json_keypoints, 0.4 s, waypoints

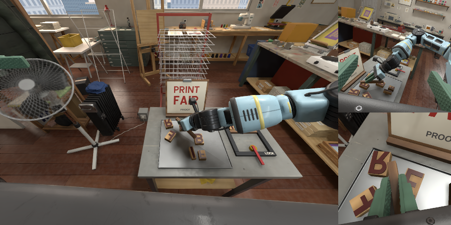R 515 -38 87, 55 42 -72, 61 -79 0, 14. L 275 291 456, 36 -93 -7, -93 -36 -1, 110. Base. Camera 123 5 543, 71 4 -71, 6 -100 0
{"right": {"points": [449.0, -88.3, 173.5, 504.3, -24.4, 86.7, 524.9, -51.1, 86.7]}, "left": {"points": [232.5, 403.4, 463.9, 214.5, 268.4, 455.3, 336.0, 314.6, 456.7]}, "base": [0.0, 0.0, 0.000]}

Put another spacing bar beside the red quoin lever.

{"right": {"points": [446.9, -274.4, 173.3, 469.0, -193.4, 86.5, 494.0, -205.1, 86.4]}, "left": {"points": [232.5, 402.9, 464.2, 214.4, 268.0, 455.4, 335.9, 314.2, 456.8]}, "base": [0.0, -0.2, 0.000]}
